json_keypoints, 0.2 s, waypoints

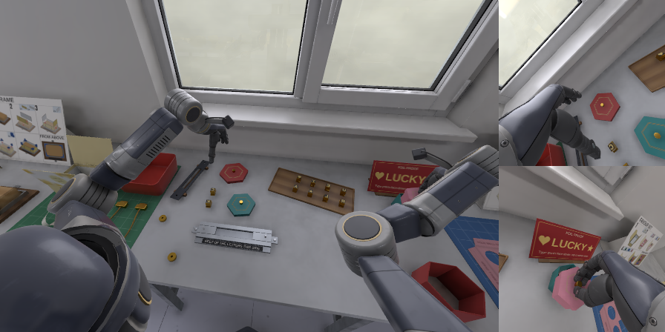R 678 -318 145, 3 -1 -100, 94 -34 3, 6, tips 15 34 124, 24 55 126, 6 56 125, -10 42 57, -22 42 52. L 558 347 200, 0 0 -100, -99 -11 0, 96, tips 15 12 123, 21 -106 124, 4 -106 125, -13 -107 122, -28 -104 102. Base. Camera 111 35 605, 68 30 -67, 40 -92 0
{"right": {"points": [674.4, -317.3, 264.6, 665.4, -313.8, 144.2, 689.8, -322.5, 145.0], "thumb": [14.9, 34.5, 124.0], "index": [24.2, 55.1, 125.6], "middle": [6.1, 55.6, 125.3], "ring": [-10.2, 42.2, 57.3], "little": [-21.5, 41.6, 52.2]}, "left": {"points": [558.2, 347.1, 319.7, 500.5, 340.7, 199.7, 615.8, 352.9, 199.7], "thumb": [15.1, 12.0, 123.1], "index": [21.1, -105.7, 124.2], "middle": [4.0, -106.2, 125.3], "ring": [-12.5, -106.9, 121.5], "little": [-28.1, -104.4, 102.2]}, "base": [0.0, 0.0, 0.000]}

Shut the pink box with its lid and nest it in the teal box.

{"right": {"points": [702.0, -331.8, 267.9, 697.3, -329.6, 147.6, 715.6, -337.5, 148.4], "thumb": [15.4, 41.5, 122.1], "index": [23.3, 51.8, 124.4], "middle": [6.7, 52.4, 124.2], "ring": [-10.4, 42.0, 57.4], "little": [-20.9, 41.1, 52.5]}, "left": {"points": [558.1, 347.1, 319.6, 500.3, 340.8, 199.7, 615.6, 352.9, 199.5]}, "base": [0.2, 0.0, 0.000]}
